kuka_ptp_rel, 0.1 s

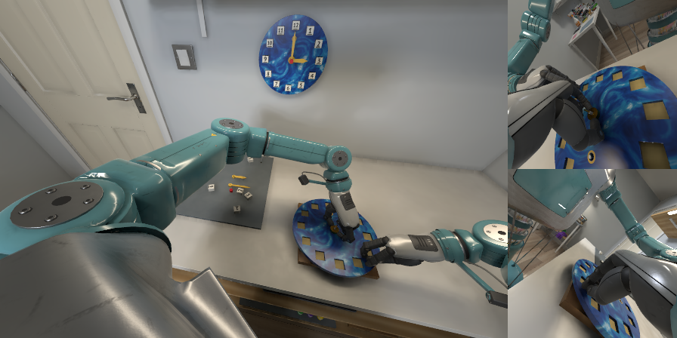R joints 76 15 -72 54 126 -86 -94, 486 -14 46, -24 34 -91, -53 74 41, 0, tips 12 46 120, 23 47 125, 3 52 126. L joints 89 30 -93 78 118 -64 -73, 509 88 30, 1 0 -100, 35 94 0, 9, tips 17 -31 106, 18 -64 108, 6 -45 63. Torso joints 239. Base. Head 47 41. Camera 154 61 501, 52 55 -66, 73 -68 0

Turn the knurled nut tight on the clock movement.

R: PTP_REL {A1 -0.06, A2 -0.09, A3 -0.02, A4 -0.25, A5 -0.01, A6 -0.06, A7 -0.17}
L: PTP_REL {A1 0.60, A2 -5.38, A3 -1.09, A4 -7.55, A5 0.77, A6 -8.17, A7 -12.04}
L: GRIP(0.0)
